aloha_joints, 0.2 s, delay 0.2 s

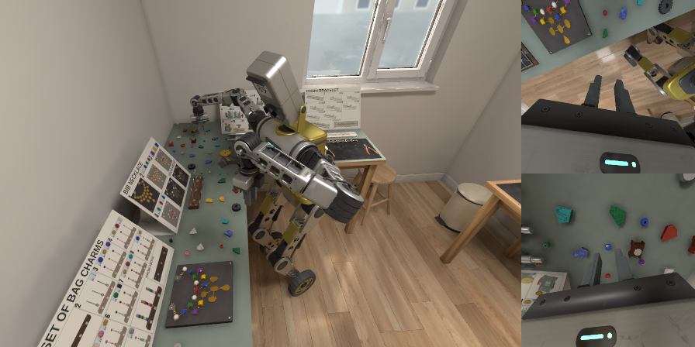R joints 65 102 -83 60 -76 78 -125, 200 -725 91, 0 1 -100, 99 -15 0, 25. L joints 123 55 -90 115 120 -106 4, 340 213 317, 0 -1 -100, -87 -49 1, 24. Torso joints 380. Base. Camera 598 713 877, -40 -67 -63, -86 52 -1
[2.152, 0.958, -1.569, 2.007, 2.096, -1.844, 0.065, 0.22, 1.136, 1.788, -1.447, 1.040, -1.328, 1.367, -2.186, 0.23, 0.380, 0.000, 0.000, 0.000]

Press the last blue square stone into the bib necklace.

[2.152, 0.958, -1.569, 2.006, 2.096, -1.845, 0.065, 0.22, 1.108, 1.722, -1.545, 0.925, -1.244, 1.276, -2.264, 0.23, 0.380, 0.000, 0.000, 0.000]
